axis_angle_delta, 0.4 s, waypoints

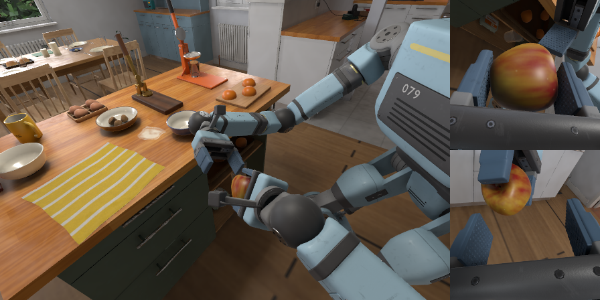R 648 35 531, -29 95 -11, 82 30 48, 83. L 605 105 518, 30 -80 -51, -45 -59 67, 66. Camera 661 405 894, -4 -76 -65, -99 10 -5

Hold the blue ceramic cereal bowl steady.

right position: 12.0 -11.0 2.2; rotation: -0.61 0.74 -0.27 20.9
left position: 7.5 -12.2 1.0; rotation: 0.88 -0.47 -0.02 21.7; gripper: 5.7
